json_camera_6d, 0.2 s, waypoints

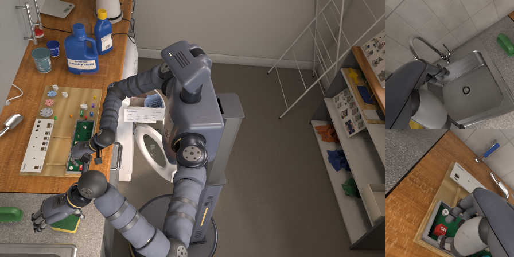R -484 155 1603, -19 62 76, -98 -10 -16, 13, tips 15 26 125, 16 65 125, 6 44 72, -10 40 64, -22 39 58. L -384 259 1074, -13 64 76, 98 -5 21, 96, tips 15 12 123, 21 -106 124, 4 -106 125, -13 -107 122, -28 -104 102. Base. Camera 1431, 13 -64 -76
{"right": {"position": [-0.484, 0.155, 1.603], "rotation": [0.023, 0.780, -0.625, -0.982, -0.099, -0.160], "gripper": 0.013, "thumb": [0.015, 0.026, 0.125], "index": [0.016, 0.065, 0.125], "middle": [0.006, 0.044, 0.072], "ring": [-0.010, 0.040, 0.064], "little": [-0.022, 0.039, 0.058]}, "left": {"position": [-0.384, 0.259, 1.074], "rotation": [-0.168, -0.767, 0.619, 0.977, -0.047, 0.206], "gripper": 0.096, "thumb": [0.015, 0.012, 0.123], "index": [0.021, -0.106, 0.124], "middle": [0.004, -0.106, 0.125], "ring": [-0.013, -0.107, 0.122], "little": [-0.028, -0.104, 0.102]}, "base": [0.000, 0.000, 0.000]}

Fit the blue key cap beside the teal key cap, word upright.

{"right": {"position": [-0.484, 0.133, 1.603], "rotation": [0.174, 0.787, -0.592, -0.967, 0.023, -0.254], "gripper": 0.012, "thumb": [0.015, 0.027, 0.125], "index": [0.016, 0.064, 0.125], "middle": [0.006, 0.044, 0.073], "ring": [-0.010, 0.040, 0.065], "little": [-0.021, 0.039, 0.059]}, "left": {"position": [-0.384, 0.259, 1.075], "rotation": [-0.168, -0.767, 0.620, 0.977, -0.047, 0.206], "gripper": 0.096, "thumb": [0.015, 0.012, 0.123], "index": [0.021, -0.106, 0.124], "middle": [0.004, -0.106, 0.125], "ring": [-0.013, -0.107, 0.122], "little": [-0.028, -0.104, 0.102]}, "base": [0.000, 0.000, 0.000]}
